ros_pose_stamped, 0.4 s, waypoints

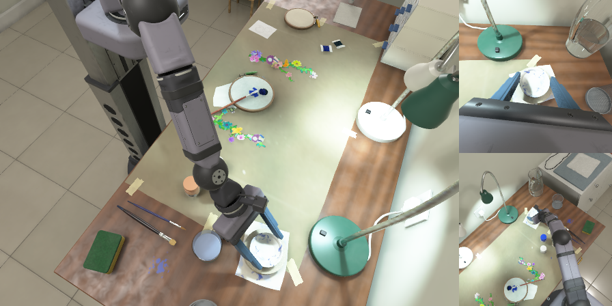R 652 -335 58, 64 -12 -76, -19 -98 0, 81. Camera 605 -494 773, -20 43 -88, 88 47 3
pose: {position: {x: 0.6525, y: -0.3346, z: 0.0584}, orientation: {x: 0.935, y: -0.090, z: 0.343, w: 0.031}}
gripper: {position: 0.0807}

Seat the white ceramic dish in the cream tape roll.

pose: {position: {x: 0.6525, y: -0.3350, z: 0.0447}, orientation: {x: 0.934, y: -0.091, z: 0.344, w: 0.033}}
gripper: {position: 0.0709}
